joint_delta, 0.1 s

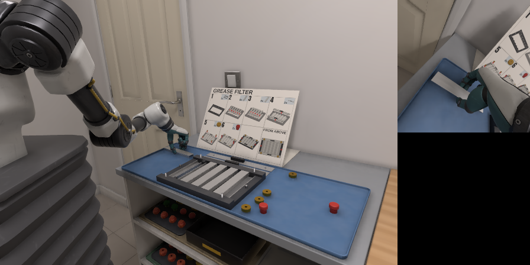R joints 38 -7 48 -32 -58 48, 637 -217 871, 0 0 -100, 82 -57 0, 25, tips 15 27 124, 24 68 125, 7 68 125, -10 40 63, -21 39 57. Torso joints 441. Base. Camera -397 -511 1284, 94 17 -30, 16 -98 -7

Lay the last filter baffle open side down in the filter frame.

R498498525505481487485t501513497i499493498m499492498r500500498l501501497 B500500500
